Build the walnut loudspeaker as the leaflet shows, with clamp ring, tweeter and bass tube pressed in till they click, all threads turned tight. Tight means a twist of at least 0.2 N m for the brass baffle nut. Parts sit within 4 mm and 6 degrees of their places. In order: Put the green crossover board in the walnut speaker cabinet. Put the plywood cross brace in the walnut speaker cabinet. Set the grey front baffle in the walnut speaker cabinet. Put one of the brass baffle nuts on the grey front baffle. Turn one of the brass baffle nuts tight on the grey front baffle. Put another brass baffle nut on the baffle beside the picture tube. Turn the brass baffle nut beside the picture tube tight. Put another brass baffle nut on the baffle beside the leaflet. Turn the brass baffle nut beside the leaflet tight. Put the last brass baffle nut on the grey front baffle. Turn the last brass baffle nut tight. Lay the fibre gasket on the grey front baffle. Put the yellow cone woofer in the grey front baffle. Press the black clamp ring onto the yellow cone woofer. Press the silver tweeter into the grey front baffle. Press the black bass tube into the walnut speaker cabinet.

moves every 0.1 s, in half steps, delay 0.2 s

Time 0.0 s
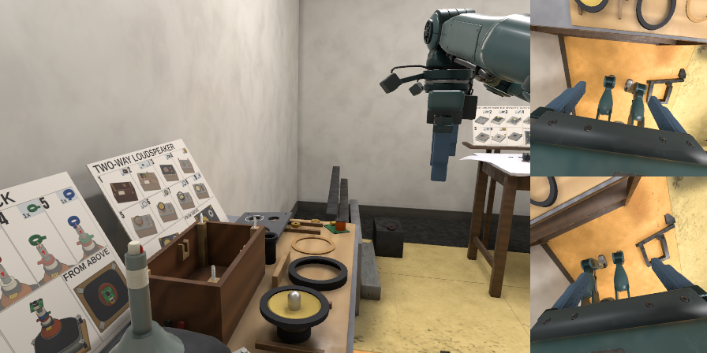C513 R605537468499600500540500592110e663495515 L568534401500600500540500592110e565497328

hold
R500496500 L500496500
R500486500e500486500 L500486500e500486500
R500474500e500472500 L500474500e500472500
R500464500e500462500 L500462500e500462500
R500454500e500458500 L500454500e500458500
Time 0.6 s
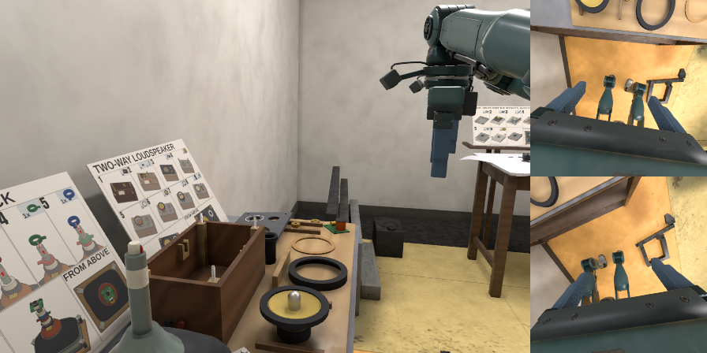C513 R605533468499600500540500592110e663491515 L568531401500600500540500592110e565494328

R500448500e499454498 L500448500e501454502
R500452500e499456498 L500452500e501456502
R500458500e500460500 L500458500e500460500
R500460500e500460500 L500460500e500460500
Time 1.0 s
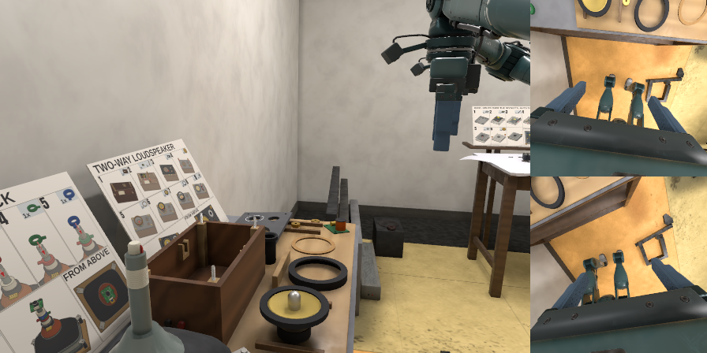C513 R605523468499600500540500592110e663482514 L568520401500600500540500592110e565484328

R500460500e500460500 L500460500e500460500
R500464500e500462500 L500464500e500462500
R500462500e500462500 L500464500e500462500
R500462500e500462500 L500462500e500460500
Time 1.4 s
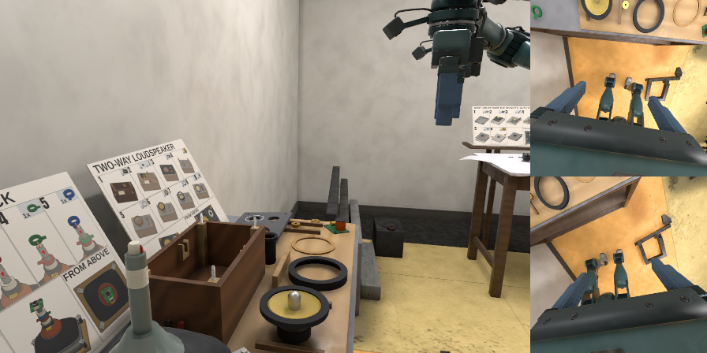C513 R605514468499600500540500592110e663473514 L568512401500600500540500592110e565475328

R500462500e500462500 L500462500e500462500
R500462500e500462500 L500462500e500462500
R500462500e500462500 L500462500e500462500
R500464500e500462500 L500464500e500462500
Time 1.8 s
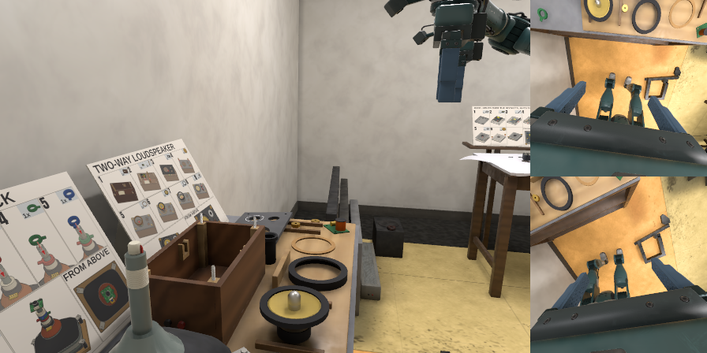C513 R605505468499600500540500592110e663465514 L568502401500600500540500592110e565467328

R500468500e500464500 L500468500e500464500
R500476500e501468502 L500476500e497470499
R500488500 L500488500e498482501
hold
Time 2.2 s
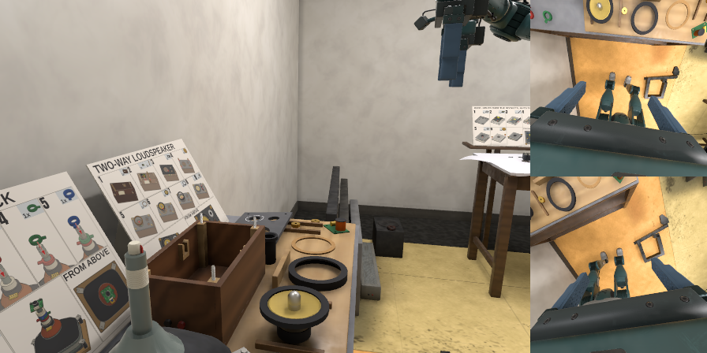C513 R605499468499600500540500592110e663457515 L568496401500600500540500592110e565459328

hold
hold
hold
hold
B502500504
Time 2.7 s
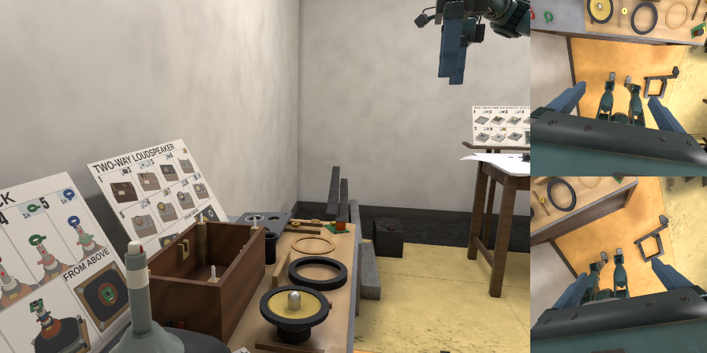C513 R605498468499600500540500592110e663456515 L568496401500600500540500592110e565458328

B507501514
B514501526
B520502537
B526503546
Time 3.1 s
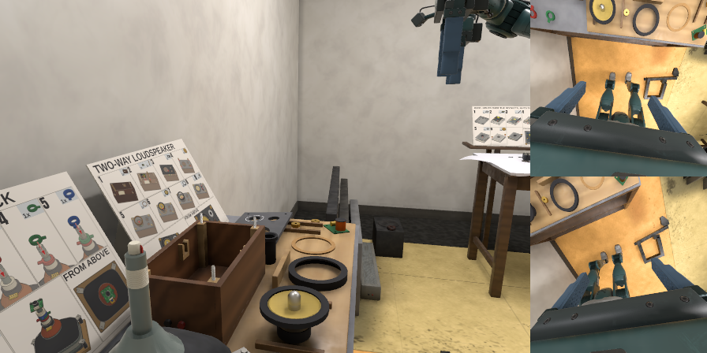C513 R599498466499600500536500593110e655456515 L565496398499600500536500593110e565458324

B530504554
B534504563
B537505569
B539505573
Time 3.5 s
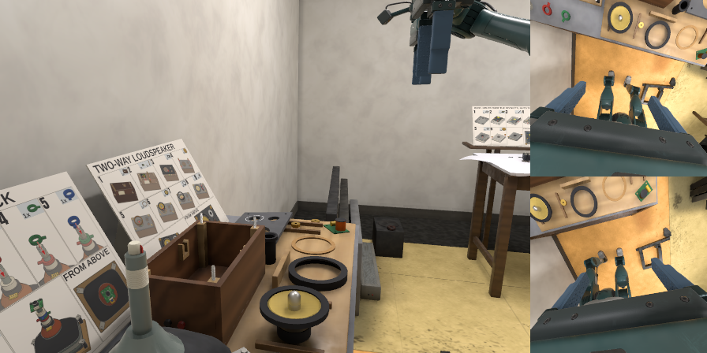C513 R571498455499600500518500598110e622456514 L550496381500600500517500598110e564458311

B540506575
B540506576
B541506577
B539505574
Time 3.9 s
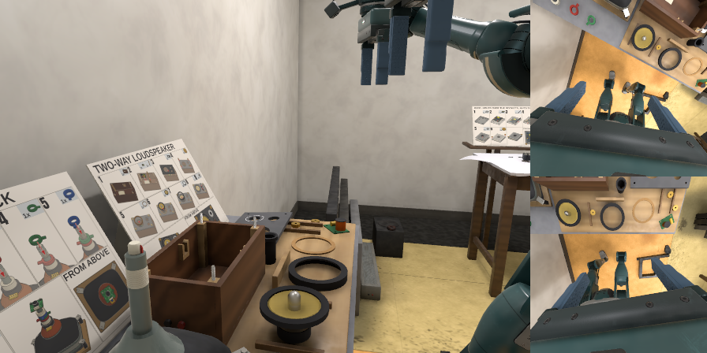C513 R544498436499600500497500600110e576456503 L538496360500600500497500600110e567458292

B537505569
B534505564
B530504555
B525503547
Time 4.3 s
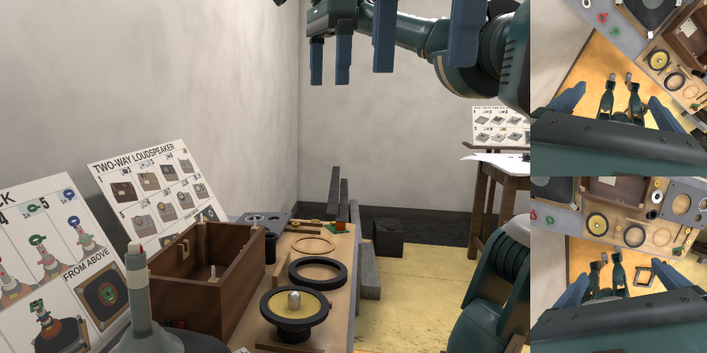C513 R519498411499600500476500597110e537456483 L531496335500600500476500597110e574458275

B520502538
B514501528
B508500516
hold
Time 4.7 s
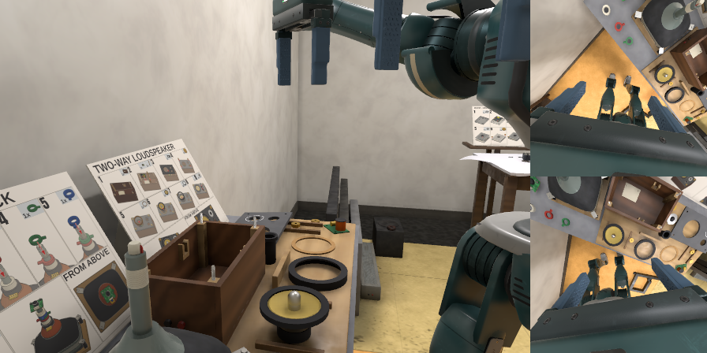C513 R508498394499600500464500593110e518456469 L529496320500600500464500593110e579458267

hold
hold
hold
hold
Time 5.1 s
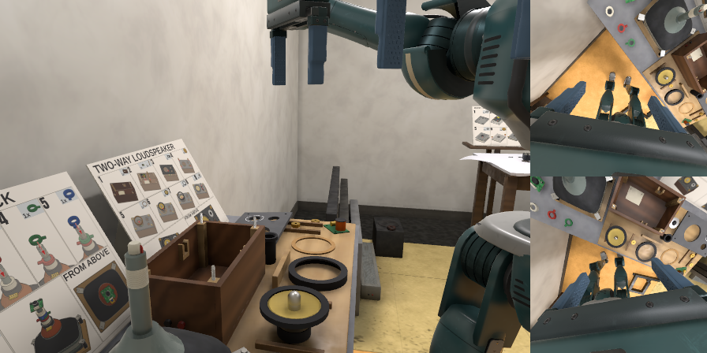C513 R508498394499600500464500593110e517456468 L530496321500600500463500593110e579458267

E496501
E477504
E447509
E412514
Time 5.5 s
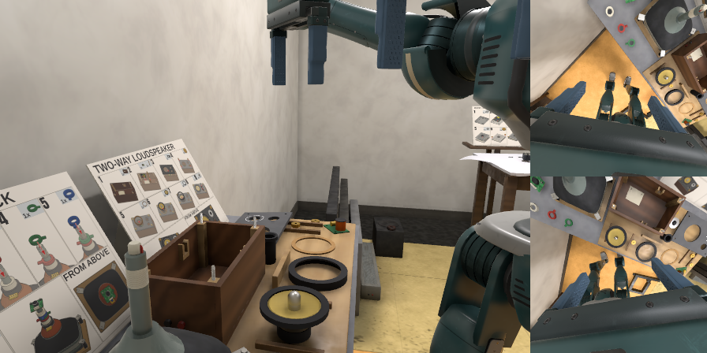C513 R508498394499600500464500593110e517456468 L529496321500600500463500593110e579458266

E387518
E374520
E379520
E399516
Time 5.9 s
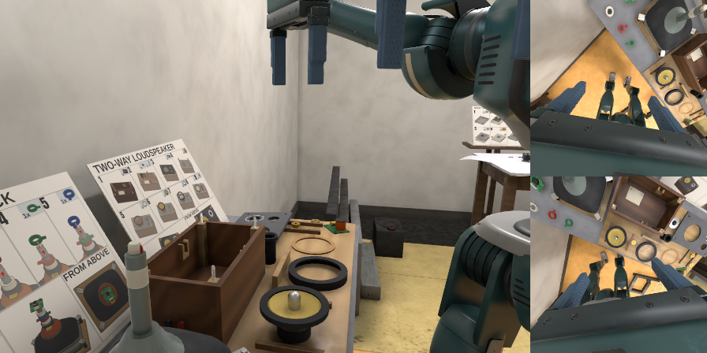C513 R508498394499600500464500593110e516456468 L529496320500600500463500593110e579458266

E433511
hold
hold
hold
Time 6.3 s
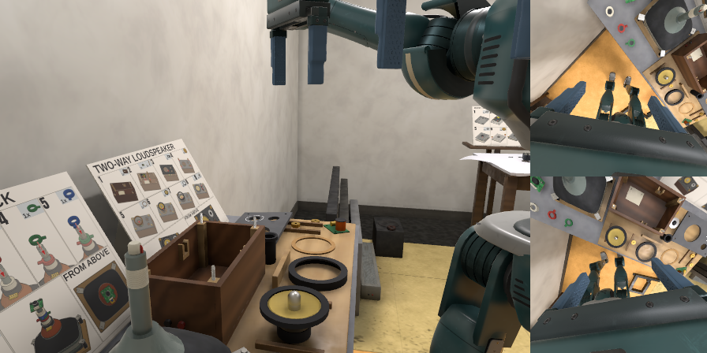C513 R508498394499600500464500593110e516456468 L529496320500600500463500593110e579458266

hold
hold
hold
R508508521500508500460
R517518543500518500460
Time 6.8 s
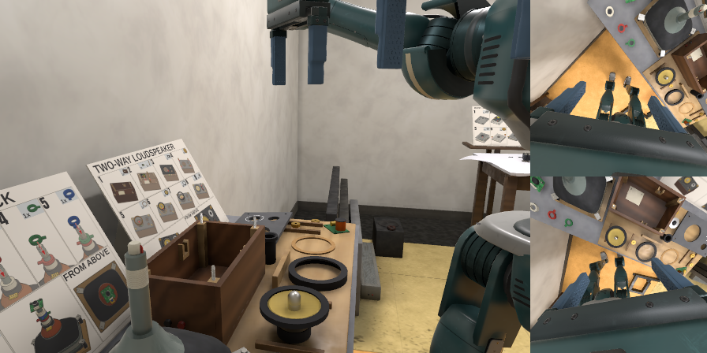C513 R508498394499600500464500593110e516456468 L529496320500600500463500593110e579458266

R526534565500526500460
R531550576500532500460
R531558581500534500461
R531560581499534498500
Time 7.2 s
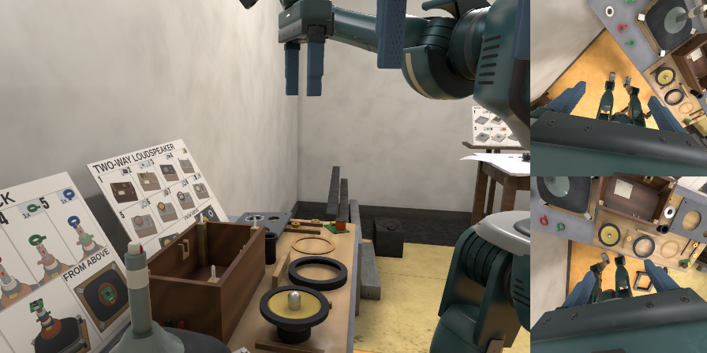C513 R514507409499600500485500599073e523463481 L529496320500600500463500593110e579458266

R526562581501534497500
R516562579502534499500
R500562578500532500500
R489562581500532500500
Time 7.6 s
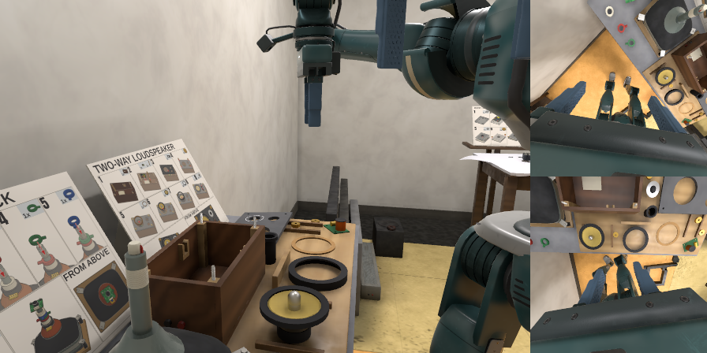C513 R519519425499600500507500600048e537476497 L529496320500600500463500593110e579458266

R491558582500532500500
R499556583500530500500e598548536
R510556584500528500500e605548528
R519556584500528500500e609546518
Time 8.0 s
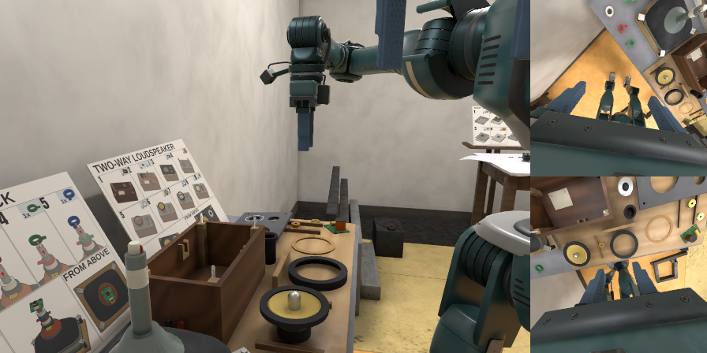C513 R518533444500600499531501595048e558487507 L529496320500600500463500593110e579458266

R529556582503530501500
R538556577503530501500
R547556573500530500500
R552558566500530500500e615518484
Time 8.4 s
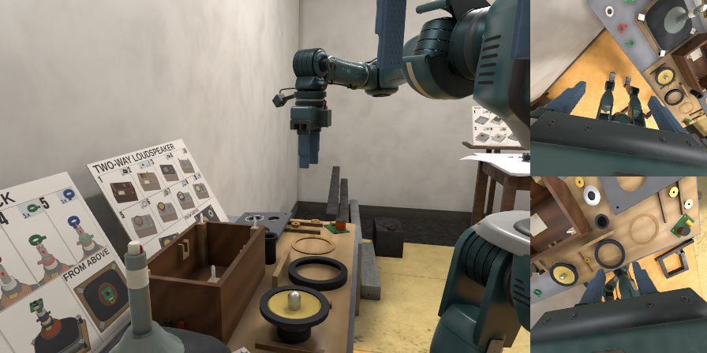C513 R526547464500600500554500584048e583495509 L529496320500600500463500593110e579458266

R560560558500530500500
R565562551500532500500e598474477
R556564555500532500500e568442484
R544564563502532499500e539436492
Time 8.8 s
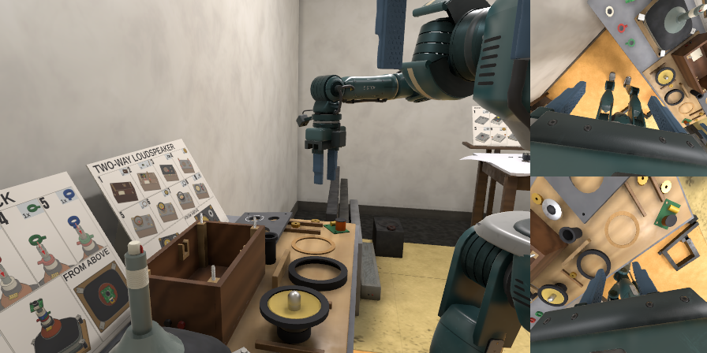C513 R538559475500600499570501571048e607495504 L529496320500600500463500593110e579459266

R534564570502534499500e513440498
R530564574500534500500e491440504
R529564577500532500500e478446509
R528562575500532500500e463458511
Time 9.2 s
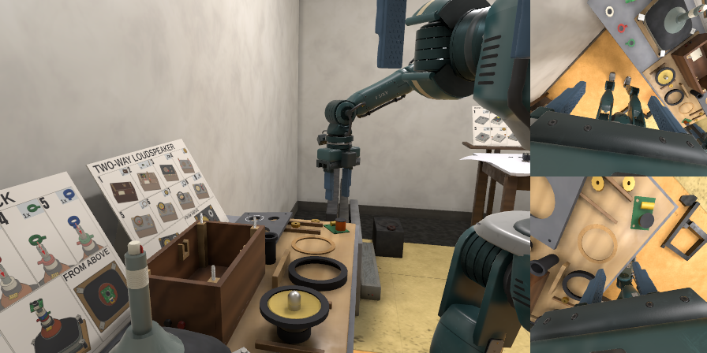C513 R547574491500600500586500552048e611482504 L529496320500600500463500593110e579458266

R524554566500528500500e463472511
R520544555500522500500e469490509
R514532538500516500500
R510520524500510500500
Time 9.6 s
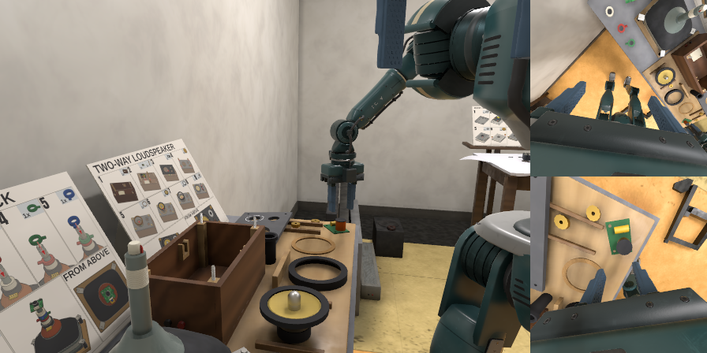C513 R553586505500600500594500533048e603475506 L529496320500600500463500593110e579458266

R503508512
hold
hold
hold
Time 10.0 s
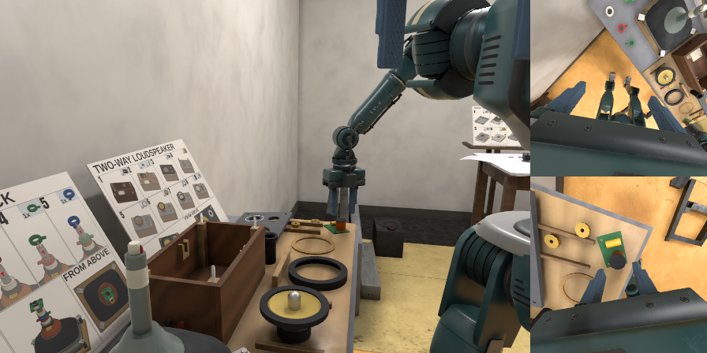C513 R554588509500600500596500529048e603476507 L529496320500600500463500593110e579458266

hold
R498514505
R495526509
R495526507503498501500
R499520503
R500516500500500500500e496514502
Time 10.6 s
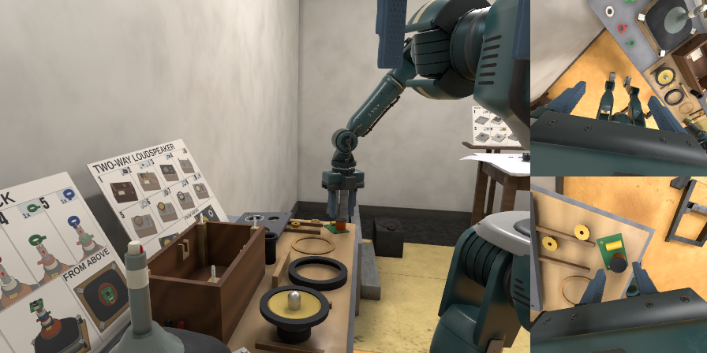C513 R553592510500600500596500529048e600479508 L529496320500600500463500593110e579458266

R500514500
hold
R500502500
hold
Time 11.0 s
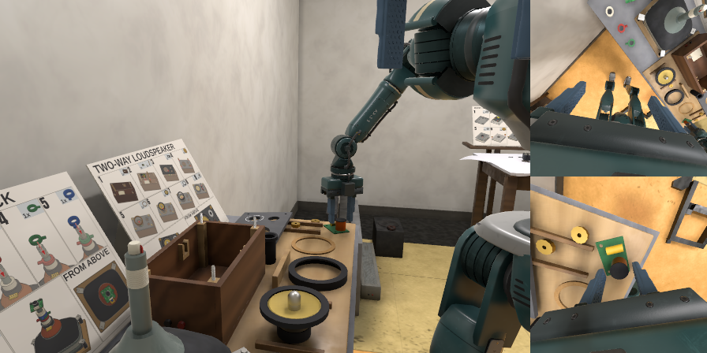C513 R553595510500600500596500529048e599481508 L529496320500600500463500593110e579458266

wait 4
R503500501
hold
hold
hold
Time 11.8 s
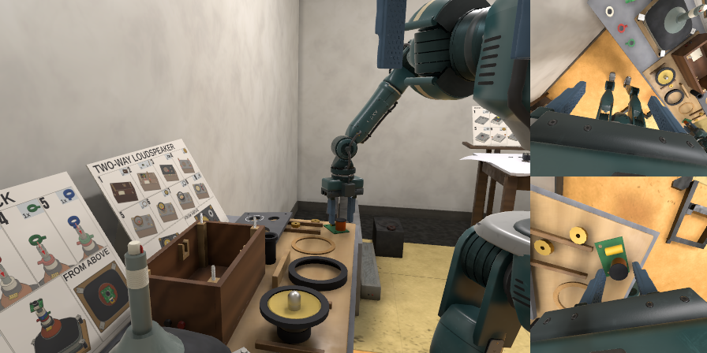C513 R554595510500600500596500529048e599481508 L529496320500600500463500593110e579458266

R500500500500500500460
R500500500500500500460
R500500500500500500460
R500500500500500500467
hold
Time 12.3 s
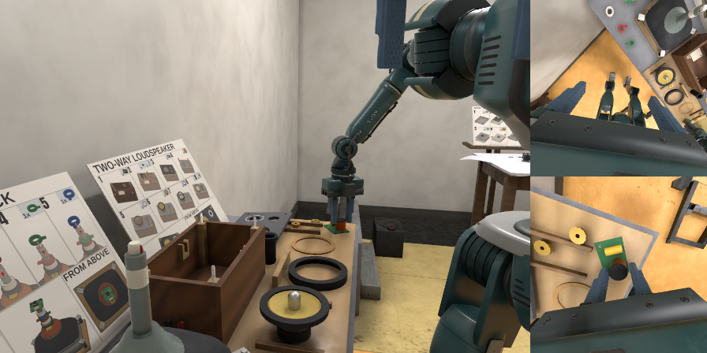C513 R554595510500600500596500529031e599481508 L529496320500600500463500593110e579458266

hold
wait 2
R497482499
R494460492500502500500
R477444471500504500500e515476495
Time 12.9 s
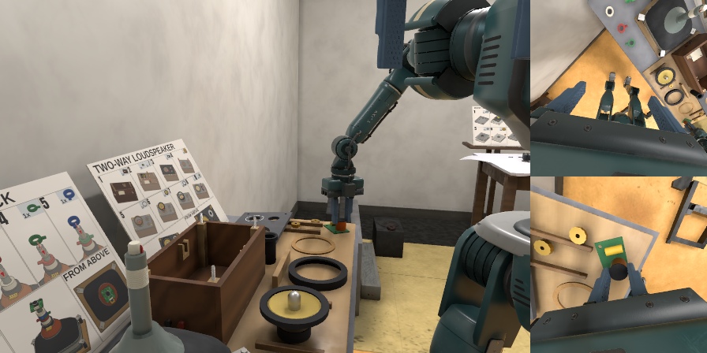C513 R554594510500600500596500529030e600480508 L529496321500600500463500593110e579458266

R457438450500506500500e505484497
R445440438500510500500e486488503
R439444430499510498500e472498507
R438452428499510498500e462506510
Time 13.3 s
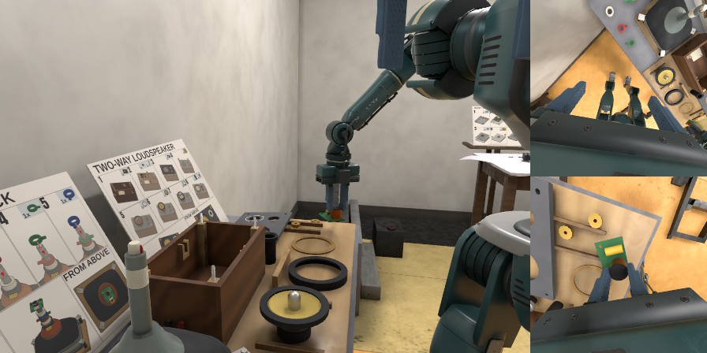C513 R543579499500600501597500523030e600475507 L529496320500600500463500593110e579458266

R435454427500510500500e453516510
R436456424500510500500e447516510
R433458424500512500500e436520509
R433462424500512500500
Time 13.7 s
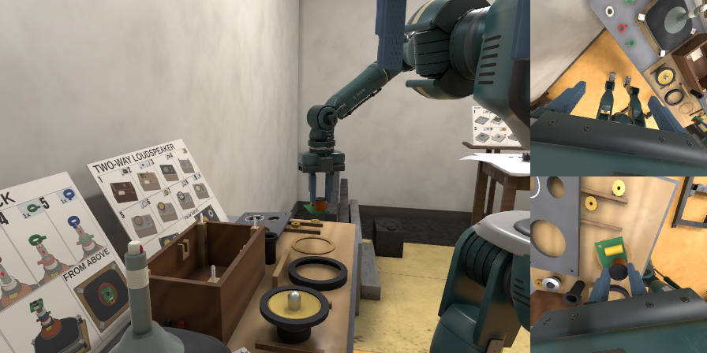C513 R531570484500600501599500516030e590478509 L529496320500600500463500593110e579458266

R434462425500512500500
R433464424500512500500
R433466422500512500500
R431468423500512500500
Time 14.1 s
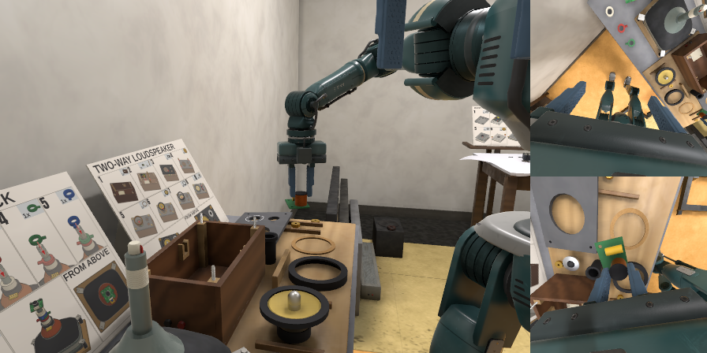C513 R516562467500600501600500506030e572482510 L529496320500600500463500593110e579458266

R431470423498510501500
R430472421498510501500
R430474421500512500500
R431476423500512500500
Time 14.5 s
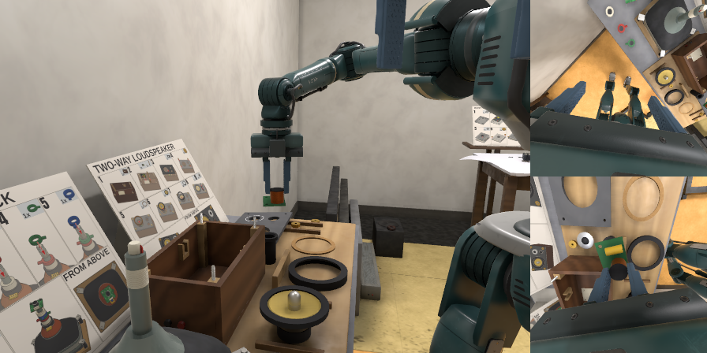C513 R498555448500600500600500496030e549484504 L529496320500600500463500593110e579458266

R430478421500512500500e410496444
R430482421500512500500e412490434
R429486419501512502500
R429494419501512502500
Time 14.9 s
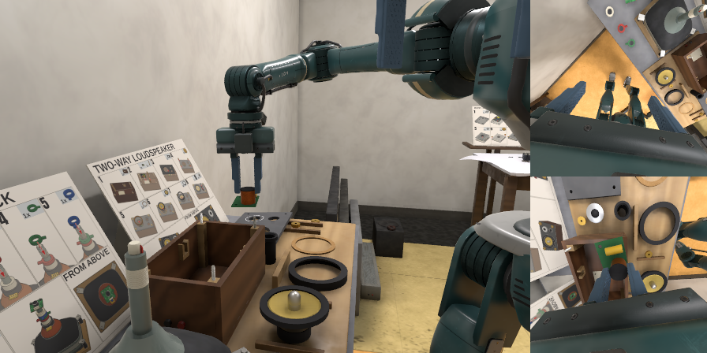C513 R484551432501600500599499488030e529484491 L529496321500600500463500593110e579458266

R429502419498512501500
R430514421498512501500
R434526425499512503500
R447542442499510503500
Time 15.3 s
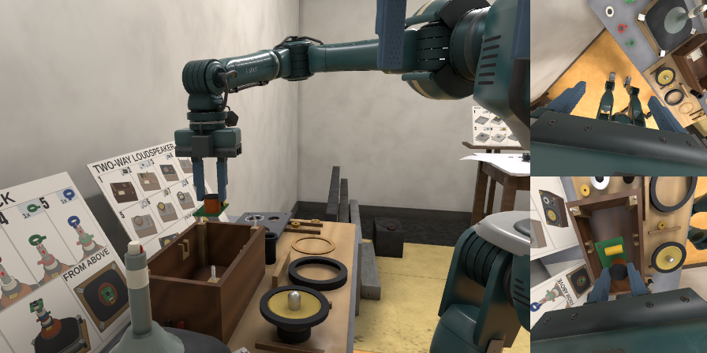C513 R468551414501600500598499479030e514485473 L529496320500600500463500593110e579458266

R465554461
R482548482500502500500
R494534496
R498516501
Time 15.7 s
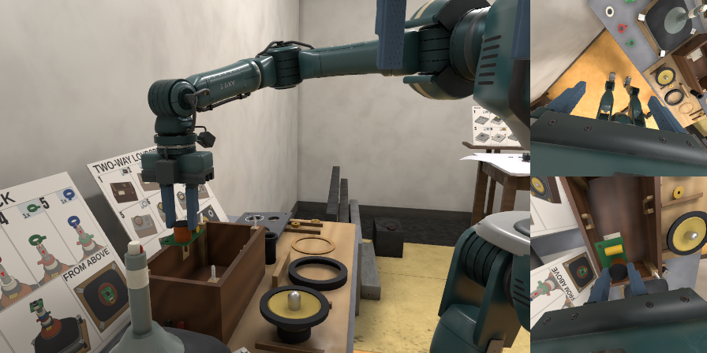C513 R460562405501600500596499474030e508489460 L529496320500600500463500593110e579458266

hold
hold
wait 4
R497524499501502502500
R496550495
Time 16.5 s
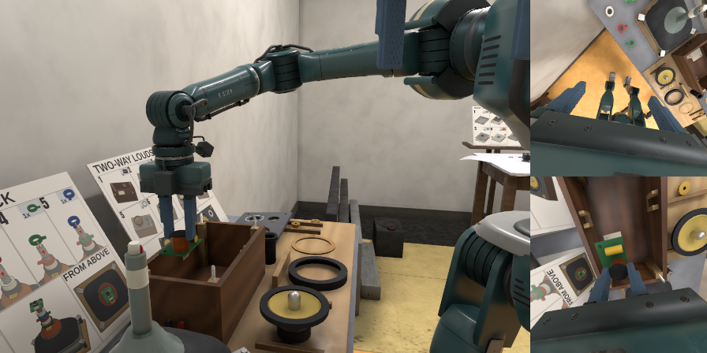C513 R460563405500600500597500474030e508490460 L529496320500600500463500593110e579458266

R497566495501502502500e497524481
R496568497e497524479
R498570501
R500566500
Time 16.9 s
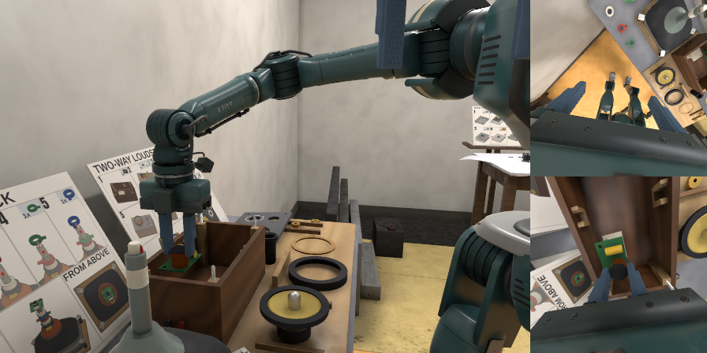C513 R459574404499600501596501472030e507495456 L529496320500600500463500593110e579458266

R500552500
R500534500
R500514500
R500504500
